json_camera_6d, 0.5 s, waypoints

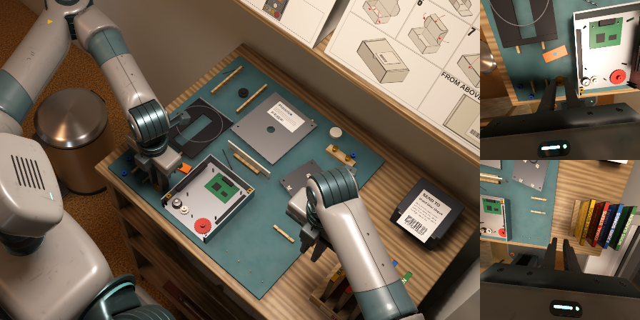R 143 182 1228, -3 51 86, 75 59 -31, 16. L -194 52 1470, -3 51 86, 75 58 -31, 21. Base. Camera 1331, 3 -51 -86
{"right": {"position": [0.143, 0.182, 1.228], "rotation": [0.664, -0.633, 0.398, 0.747, 0.586, -0.314], "gripper": 0.016}, "left": {"position": [-0.194, 0.052, 1.470], "rotation": [0.661, -0.637, 0.397, 0.750, 0.582, -0.314], "gripper": 0.021}, "base": [0.000, 0.000, 0.000]}

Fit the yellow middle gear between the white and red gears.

{"right": {"position": [0.143, 0.182, 1.228], "rotation": [0.664, -0.633, 0.398, 0.747, 0.586, -0.315], "gripper": 0.016}, "left": {"position": [-0.194, 0.055, 1.475], "rotation": [0.661, -0.637, 0.397, 0.750, 0.582, -0.315], "gripper": 0.021}, "base": [0.000, 0.000, 0.000]}
